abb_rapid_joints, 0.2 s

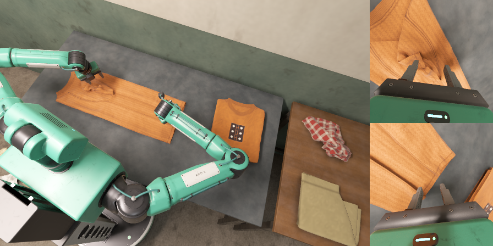R joints 82 38 -94 120 57 -86 23, 540 -125 72, 38 -5 -92, 81 -46 36, 44. L joints 88 74 -98 125 -108 74 -66, 496 355 81, 24 1 -97, 84 -50 21, 65. Torso joints 586. Base. Camera 52 -379 1175, 40 15 -90, 52 -85 8
T_ROB_R: MoveAbsJ [81.6,37.7,-93.6,120.5,57.2,-86.4,22.7], vmax, fine, tool0;
T_ROB_R: g_MoveTo 43.5;
T_ROB_L: MoveAbsJ [87.8,73.7,-98.1,125.2,-108.4,74.0,-65.6], vmax, fine, tool0;
T_ROB_L: g_MoveTo 64.7;
Set_torso [586.0];
Set_base [0.0,0.0,0.0];

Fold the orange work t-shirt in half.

T_ROB_R: MoveAbsJ [80.5,37.8,-92.0,120.9,60.0,-88.7,29.0], vmax, fine, tool0;
T_ROB_L: MoveAbsJ [88.3,71.4,-98.0,122.1,-104.8,76.3,-74.3], vmax, fine, tool0;
T_ROB_L: g_MoveTo 67.7;
Set_base [0.2,0.1,0.0];
